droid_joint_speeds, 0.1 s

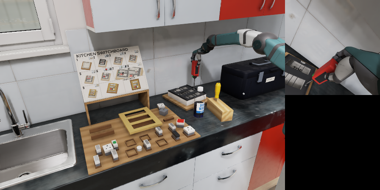R joints 95 60 41 31 0, 8 -815 262, -2 -18 -98, -8 -98 18, 37, tips 14 21 124, 21 73 125, 4 73 125. Torso joints 698. Base. Camera 871 258 652, -34 -84 -42, -92 40 -6

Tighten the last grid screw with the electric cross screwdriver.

[0.00, 0.00, 0.01, 0.00, 0.00, 0.78, 0.006, 0.010, -0.009, 0.000, 0.000, 0.000, 0.000, 0.000, 0.000, 0.000, 0.000, 0.000, 0.00]
